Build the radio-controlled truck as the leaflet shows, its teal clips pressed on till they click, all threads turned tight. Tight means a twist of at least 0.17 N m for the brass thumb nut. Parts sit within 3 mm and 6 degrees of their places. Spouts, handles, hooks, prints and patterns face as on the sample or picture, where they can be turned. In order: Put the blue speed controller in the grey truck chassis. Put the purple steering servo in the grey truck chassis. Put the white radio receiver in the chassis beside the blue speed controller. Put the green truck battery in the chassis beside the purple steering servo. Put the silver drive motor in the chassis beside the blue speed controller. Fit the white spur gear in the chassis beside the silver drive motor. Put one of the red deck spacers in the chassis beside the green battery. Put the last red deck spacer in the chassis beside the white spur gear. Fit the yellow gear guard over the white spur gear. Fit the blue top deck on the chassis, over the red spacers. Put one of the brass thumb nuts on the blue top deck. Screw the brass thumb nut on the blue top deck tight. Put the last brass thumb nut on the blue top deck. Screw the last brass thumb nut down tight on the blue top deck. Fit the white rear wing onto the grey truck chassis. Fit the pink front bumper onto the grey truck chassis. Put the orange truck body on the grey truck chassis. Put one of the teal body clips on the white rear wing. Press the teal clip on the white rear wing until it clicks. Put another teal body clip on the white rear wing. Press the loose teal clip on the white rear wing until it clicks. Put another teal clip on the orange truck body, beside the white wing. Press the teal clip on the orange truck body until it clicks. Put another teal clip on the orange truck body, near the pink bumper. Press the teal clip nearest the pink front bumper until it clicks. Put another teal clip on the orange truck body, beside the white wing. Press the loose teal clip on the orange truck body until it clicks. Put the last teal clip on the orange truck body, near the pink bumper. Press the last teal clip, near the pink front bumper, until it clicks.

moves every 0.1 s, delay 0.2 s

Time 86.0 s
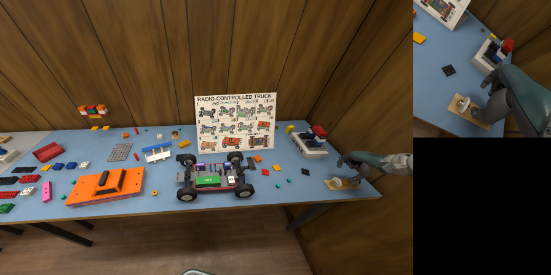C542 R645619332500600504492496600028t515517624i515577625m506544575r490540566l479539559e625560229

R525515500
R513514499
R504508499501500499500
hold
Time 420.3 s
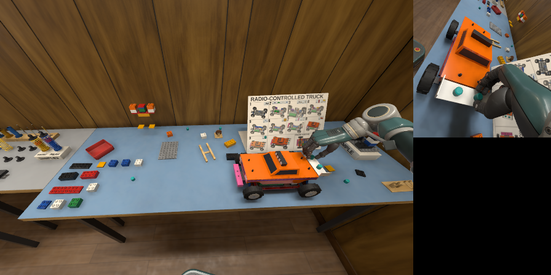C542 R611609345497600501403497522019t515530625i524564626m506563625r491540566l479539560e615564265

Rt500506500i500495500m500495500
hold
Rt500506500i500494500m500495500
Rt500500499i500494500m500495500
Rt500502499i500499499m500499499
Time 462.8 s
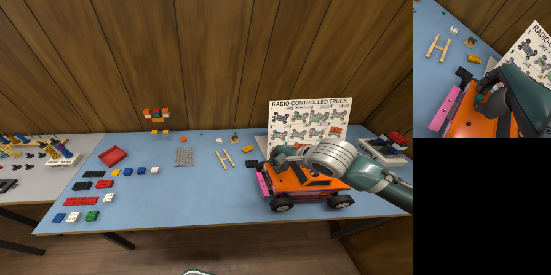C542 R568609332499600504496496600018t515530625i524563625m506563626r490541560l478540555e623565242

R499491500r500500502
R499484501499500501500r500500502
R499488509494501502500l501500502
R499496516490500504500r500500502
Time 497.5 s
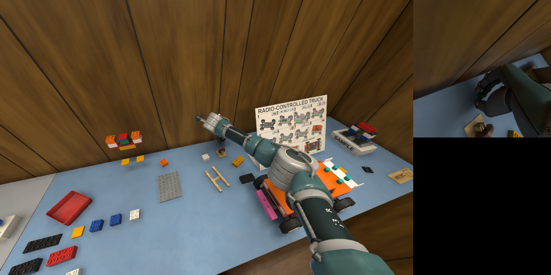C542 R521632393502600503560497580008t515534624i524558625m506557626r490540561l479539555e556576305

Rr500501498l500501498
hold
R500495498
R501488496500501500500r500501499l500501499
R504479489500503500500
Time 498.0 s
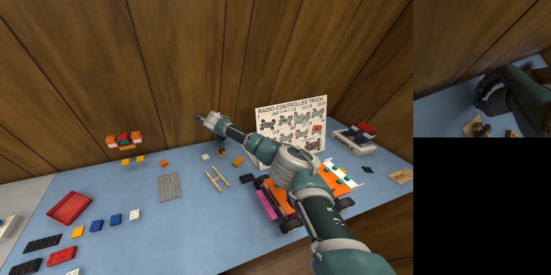C542 R521631393502600503560497580008t515534625i524558625m506557626r490541558l479540552e557575305

R509474479500507499500
R514473468500511499500r499501499
R517476459500514500500t501510497i499495499m500494498e529491493
R520480454500516500500t501511496m500494497l500501499
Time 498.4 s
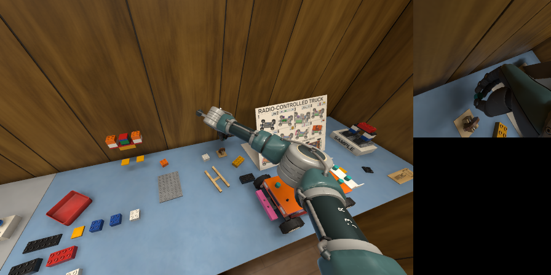C542 R524622387502600503566496575008t515534625i524558625m506557626r490541557l478541552e562572305

R521483453499517500500t501512496i499495498r500501499
R521486453499517500500e525495490
R521487453499518499500m499494497e526483490
R521487452499518499500e526473490
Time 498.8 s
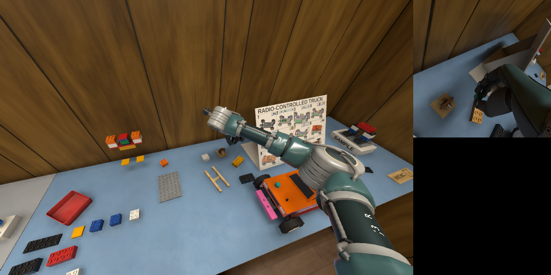C542 R532614369502600503581496559008t515535624i524558625m507557626r490543556l478542551e574570301

R522486452498518500500e525468489
R522487452498517500500e523467488
R523487452498517500500
R522487452499518500500e520464484
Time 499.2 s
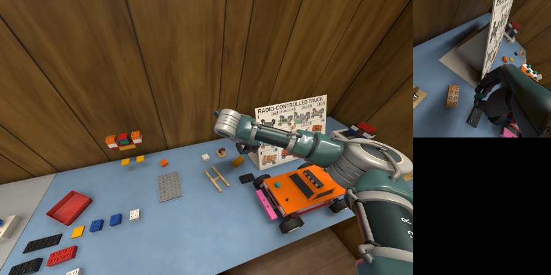C542 R542609350503600502593496537008t515535624i524558625m506557625r490543556l478542551e585561297

R522487453499518500500e518458482
R522486453499518499500e519461479
R523487452498518500500e518471477
R523488452498518500500e519472474
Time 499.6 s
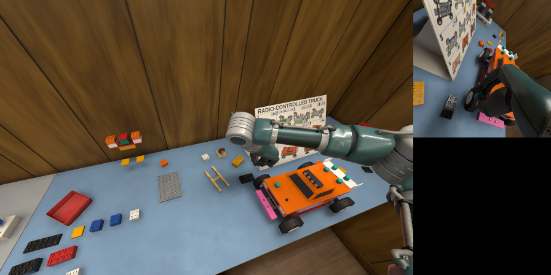C542 R551604331503600501599497513008t515535624i524558625m506557625r490543556l478542551e594546290

R523490452499518500500e517469471
R521496455499517500500e515470471
R518505461499514500500e510477476
R513513472499510500500e504484485
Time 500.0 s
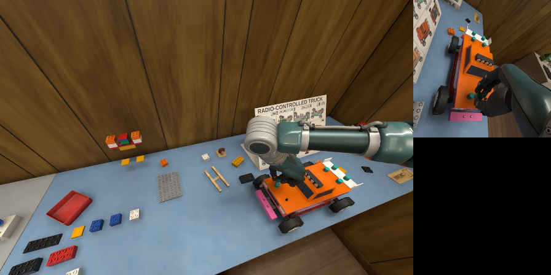C542 R561599312503600500599497488008t515535624i524558625m506557625r490543556l478542551e602533279

R507517486499506500500t500510497m500495498e501493495
R502514495t500511497m500494498
R500507499t499508498i499496499m500496498
hold
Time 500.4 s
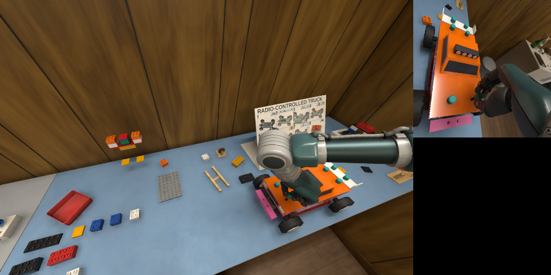C542 R566605303503600499597497476008t515535624i524558625m506557625r490543556l478542551e605526273

hold
Rl501500501
R497501499e493488501
R497502499501500499500e480467503
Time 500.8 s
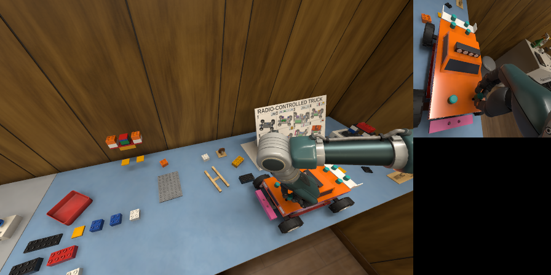C542 R567606302503600498597497476008t514534624i524558625m506557625r490543556l478542551e605527273

R498502499e475461502
R499501499501501499500t501509497m500495498e482473501
R499504499t501510497e486483502
R499507499500500500500e480481505
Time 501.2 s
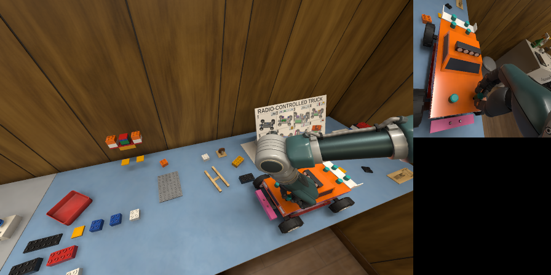C542 R566607302504600500597496476008t514534624i524558625m506557625r490543556l478542551e598517274

R499507499e480481504
Rt501511497i499495499m499494498e489489502
Rt501509497
Rt501508498i499496499m500495498
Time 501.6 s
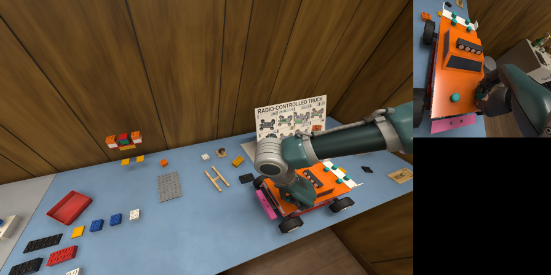C542 R566609303504600500597496476008t515535624i524558625m506558626r490543556l478542551e591509276

hold
Ri499496498
Rt500509497
R498500499e496497500
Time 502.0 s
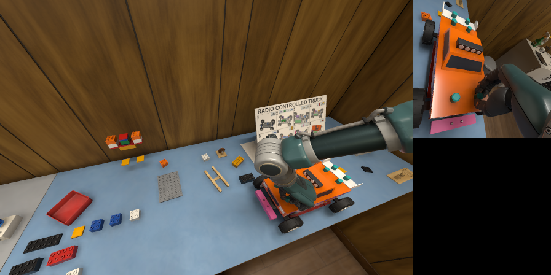C542 R566609303504600500597496476008t515534625i524558626m506557626r490543556l478542551e590508276

Re495496501
hold
hold
hold
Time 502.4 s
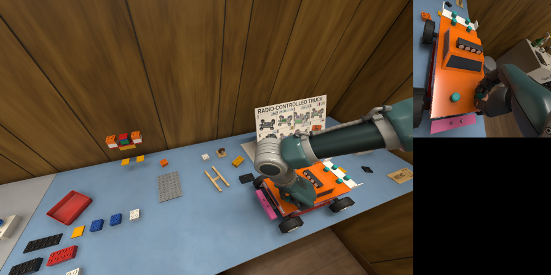C542 R566609302504600500597496476008t516535624i524558625m507557626r490543556l478542551e588507276

Rt500506498i499497499m500497498
Rt500502500i500499500m500499500
Rt500499500i500501500m500501500
Rt500499500i500501500m500501500
Rt500498500i500502500m500502500
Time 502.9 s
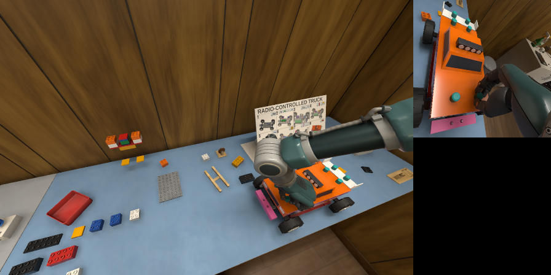C542 R566609302504600500597496476009t516534624i524559625m507558626r490543556l478542551e588507276

Rt500498500i500503500m500503500
Rt500497500i500503500m500504500
Rt500498500m500504500r500499502l500499501
Rr500497503l500498503
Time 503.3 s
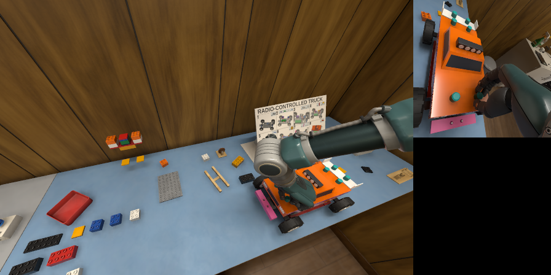C542 R566609302504600500597496476014t515532625i524561625m507560626r490543556l478542551e588507276

Rr500498506l501497504
Rr500499504l501499505
Rm500500499r500500503l500500503
R499498499r500500502l500500503
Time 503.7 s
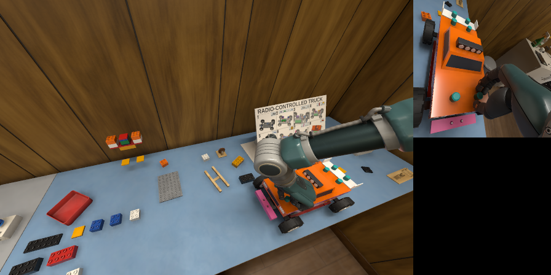C542 R566609302504600500597496476018t515530624i524563625m507564626r490540560l478540554e588507276

R499492499r500500502e507504495
R500487499501500500500r500500502e517507489
R507487498504500504500r500500502l500500501e531512477
R513491496506500507500r500500502e541517467
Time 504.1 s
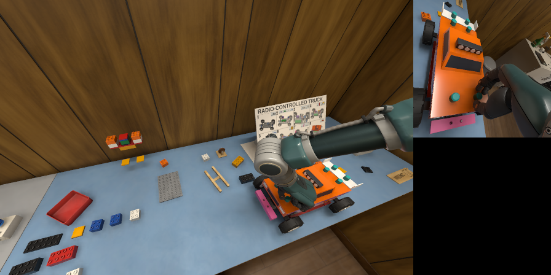C542 R566608302504600500597496476018t515530624i524563625m507564625r490540563l478539558e589507275

R512499495506499507500l501500501e535519471
R507505497504499504500l501500501e523518484
R501508499502500502500e513515495
R499508499e509513499
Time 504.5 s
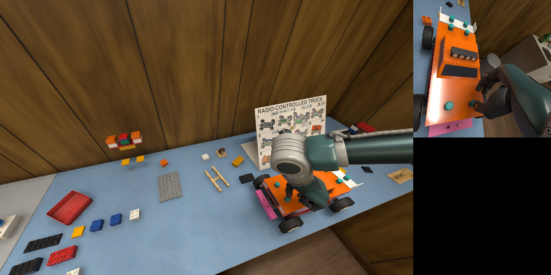C542 R570605302496600506597505476018t515530624i524563625m507564625r490540566l478539559e603513265

R500509498e507514501
R501512498t500499500e506515503
R501515497e505515504
R501517497t500499501e504515506
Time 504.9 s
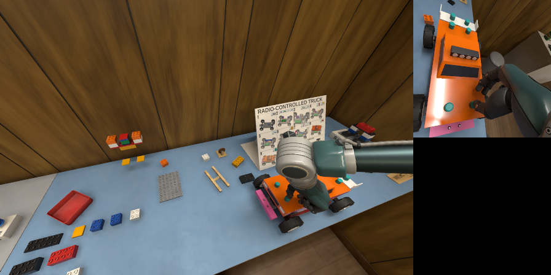C542 R571606302494599509597508477018t515531624i524563625m507564625r490540566l479539560e608518263

Re502512507
R501515498t499499502
R500510499e500509508
R498504500e500510508
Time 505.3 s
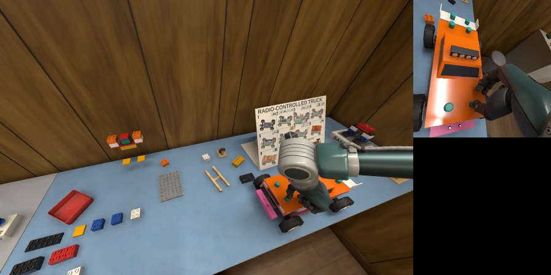C542 R572607302493599510597509477018t516531623i524563625m507564625r490540566l479539560e611522262

R494498501496500495500e495503514
R489494502495500493500
R485496504494500492500
R484502503495500493500e470482529
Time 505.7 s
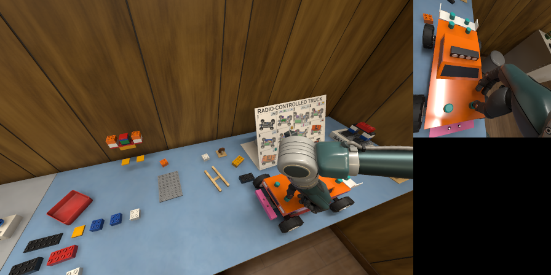C542 R571606302494600508597508476018t515531625i524563625m507564625r490540566l479539560e610524263

R489510500496499495500t500501499e464469523
R496511499499500498500e463462513
R500507498e477475504
Re492490500
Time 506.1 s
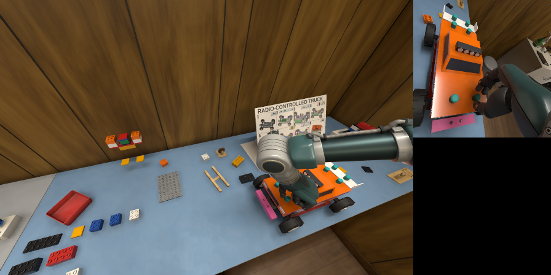C542 R566607303503600501597497477019t515530625i524563625m507564625r490540566l479539560e598516274

R500500499
hold
hold
hold
